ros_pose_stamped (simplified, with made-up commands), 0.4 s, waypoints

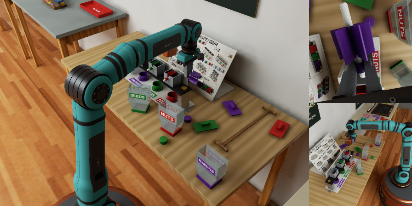R 691 166 245, 0 -1 -100, -98 -18 0, 15. Base. Camera -52 -683 1000, 41 65 -64, 82 -56 -4
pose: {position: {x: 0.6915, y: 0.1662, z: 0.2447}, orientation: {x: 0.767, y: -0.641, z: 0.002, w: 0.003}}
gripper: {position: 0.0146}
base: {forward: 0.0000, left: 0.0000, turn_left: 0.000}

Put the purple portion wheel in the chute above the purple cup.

pose: {position: {x: 0.6726, y: 0.2884, z: 0.2797}, orientation: {x: 0.901, y: -0.433, z: 0.001, w: 0.002}}
gripper: {position: 0.0000}
